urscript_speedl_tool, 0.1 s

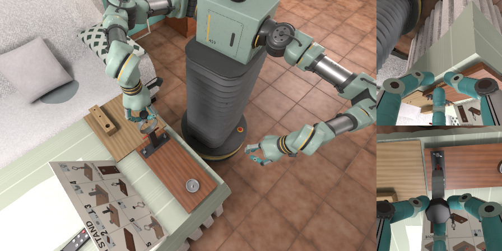R -165 600 388, 2 100 1, 15 0 -99, 27, tips 0 -23 145, 18 10 145, -17 11 144. L 248 744 300, -43 88 18, 29 33 -90, 16, tips 0 16 147, 14 -8 146, -14 -8 146. Base. Camera 1656, -1 87 50, 100 1 0

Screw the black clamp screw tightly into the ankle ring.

speedl(in_tool([0.000, 0.000, 0.000, 0.00, 0.00, 0.00]), a=5) # right
rq_move(233) # right
set_thumb([0.000, 0.000, 0.000]) # right
set_index([0.000, 0.000, 0.000]) # right
set_middle([0.000, 0.000, 0.000]) # right
speedl(in_tool([0.000, 0.000, 0.000, 0.00, 0.00, 0.00]), a=5) # left
rq_move(226) # left
set_thumb([0.000, 0.000, 0.000]) # left
set_index([0.000, 0.000, 0.000]) # left
set_middle([0.000, 0.000, 0.000]) # left
set_base([0.000, 0.000, 0.00])
